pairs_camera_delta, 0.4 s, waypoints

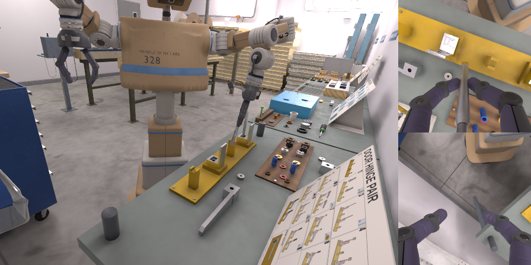R -389 -174 692, -8 90 42, 99 4 9, 50, tips 0 -33 146, 0 33 147. L 153 -39 804, -25 89 38, 20 -33 92, 7, tips 0 11 145, 0 -12 146. Base. Camera 1311, 8 -90 -42

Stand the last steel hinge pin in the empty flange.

R: position x=+0 y=+0 z=+0 rotation rx=-0.1 ry=+0.0 rz=+0.0 grip=+1 thumb thumb_x=+0 thumb_y=-1 thumb_z=-1 index index_x=+0 index_y=+0 index_z=+0 | L: position x=-40 y=-18 z=+8 rotation rx=+0.2 ry=+0.1 rz=+0.4 grip=-7 thumb thumb_x=+0 thumb_y=-10 thumb_z=-5 index index_x=+0 index_y=+16 index_z=-8 | base forward=+0 left=+0 turn_left=+0.0
